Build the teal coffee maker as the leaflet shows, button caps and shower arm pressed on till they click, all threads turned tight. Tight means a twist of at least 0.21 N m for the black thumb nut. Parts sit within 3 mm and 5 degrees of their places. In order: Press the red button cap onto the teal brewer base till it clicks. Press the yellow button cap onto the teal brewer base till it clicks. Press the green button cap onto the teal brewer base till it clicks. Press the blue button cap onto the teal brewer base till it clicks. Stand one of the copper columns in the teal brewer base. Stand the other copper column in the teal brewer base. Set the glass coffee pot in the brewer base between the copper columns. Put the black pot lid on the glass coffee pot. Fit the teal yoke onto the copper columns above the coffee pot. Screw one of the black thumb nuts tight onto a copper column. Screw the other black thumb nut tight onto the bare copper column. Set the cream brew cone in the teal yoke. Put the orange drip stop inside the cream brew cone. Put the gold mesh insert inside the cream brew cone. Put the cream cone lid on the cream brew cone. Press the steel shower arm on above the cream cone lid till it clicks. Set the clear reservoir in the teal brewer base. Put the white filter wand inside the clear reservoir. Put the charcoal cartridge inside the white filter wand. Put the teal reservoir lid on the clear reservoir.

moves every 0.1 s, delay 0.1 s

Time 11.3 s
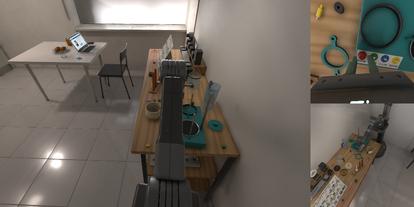C541 R538678458499600500515500401030e516573380

R500499499500500500470
hold
hold
hold
hold
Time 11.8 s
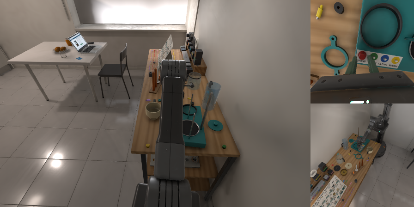C541 R538678458499600500515500401029e516573380

hold
hold
hold
R500501499
R500504499
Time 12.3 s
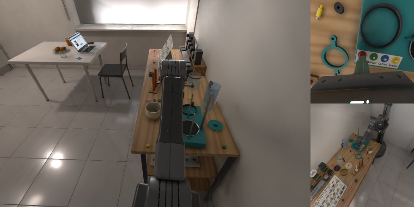C541 R538678458499600500515500401000e516573380

R500506499
R500506499
R500506499
R500506499
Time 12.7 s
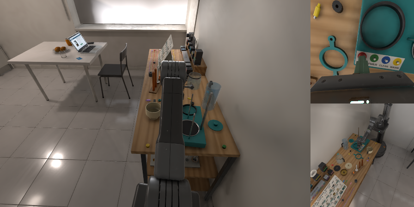C541 R538681458499600500515500401000e516575380

R500508499
R500510499
R500511499
hold
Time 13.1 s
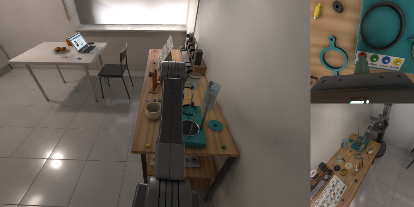C541 R538681458499600500515500401000e516575382

hold
R500514499
R499515499
R499516499
hold
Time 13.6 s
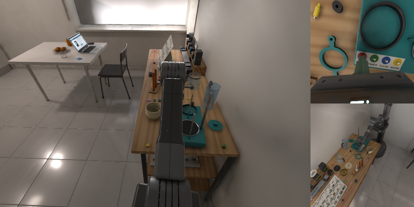C541 R538681459499600500515500401000e516576382

hold
R500502499
R498490497500500500536
R490482485500501500500
R481480470
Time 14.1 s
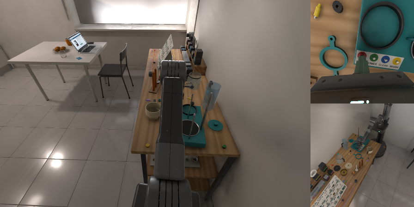C541 R537679456499600500515500401000e516574380

R476489460501502500500
R473498457500503500500
R472503456499503500500
R472505456500503500500
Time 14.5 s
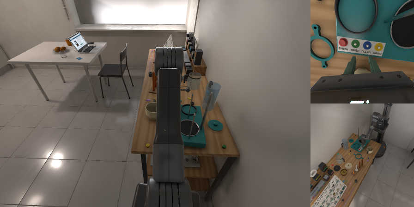C541 R526675439499600500511500401036e511558372

R471506456500503500500
R471505455
R472505455500502500500
R472506456500503500500
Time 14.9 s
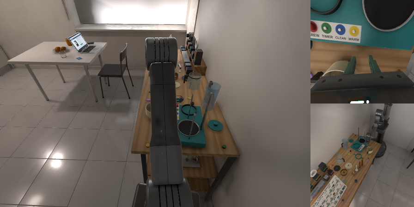C541 R514678420500600500507500400036e503548363

R472507456499503500500
R472506456499503500500
R472506456500503501500
R472506456500502501500
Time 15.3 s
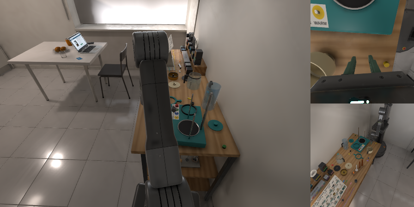C541 R502681400500600500503500400036e495542357

R473506457500502500500
R474506459500502500500
R479505467500502500500
R486503477
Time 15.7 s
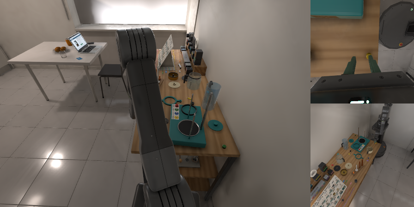C541 R490684382500600501499501400036e486538351

R493501487499501501500
hold
hold
hold
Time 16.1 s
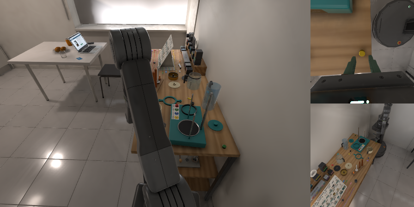C541 R487684378499600500498500400036e482538349

hold
hold
R501512499
R501523499500500499500
R501524500
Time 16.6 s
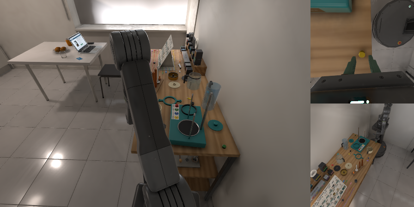C541 R488688378500600500498500400036e481540351

R500518500501500500500
R500510499
hold
hold
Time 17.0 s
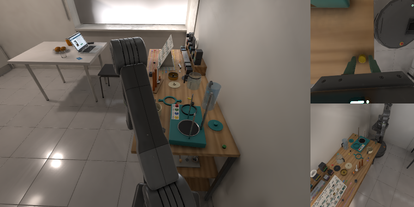C541 R488695378500600500498500400036e479546357

R501499499500500500464
hold
hold
hold
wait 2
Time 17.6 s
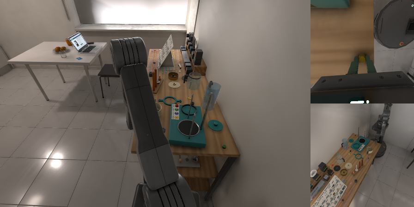C541 R488695378500600500498500400021e479546357

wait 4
R501499499
hold
hold
R501496499
R502491500
R510482508
R519476518500501500500
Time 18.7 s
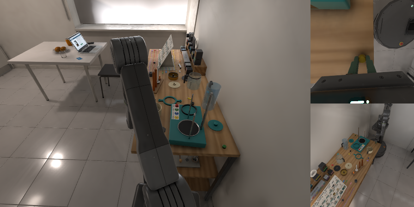C541 R488693378500600500498500400021e480545355

R527478527500502500500
R532482532500502500500
R535483535500502500500
R536484535500502500500
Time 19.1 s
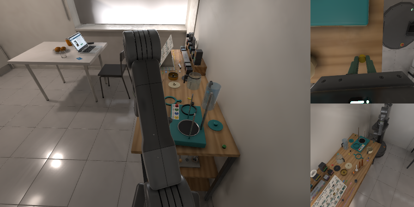C541 R499684389500600500496500400021e491540354

R536486535500502499500
R535488535501502499500
R535490536501502500500
R536492536500502500500
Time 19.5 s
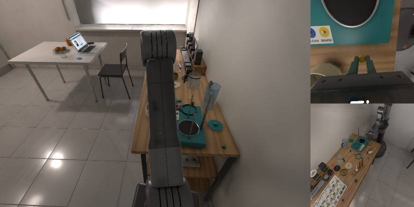C541 R514678406500600500493500400021e502541357

R536494536500502500500
R535495535501502500500
R528499528
R520502519500501499500
